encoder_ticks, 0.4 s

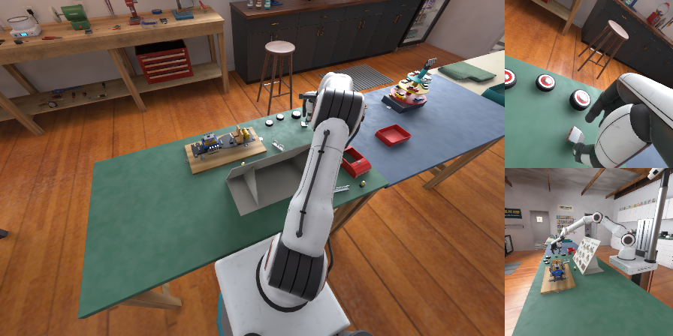R joints 43 50 65 14 38 -47, 696 -490 63, -1 1 -100, 93 -36 -1, 26, tips 22 33 176, 22 99 178, 9 62 106, -14 57 94, -31 55 85. Torso joints 524. Base. Camera 11 124 733, 56 -24 -79, -39 -92 0
2532,2612,2790,2208,2483,1510,26,22,33,176,22,99,178,9,62,106,-14,57,94,-31,55,85,524,0,0,2048

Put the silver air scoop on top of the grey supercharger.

2531,2612,2806,2230,2454,1503,26,22,33,176,22,100,178,9,62,106,-14,57,94,-30,55,85,524,0,0,2048
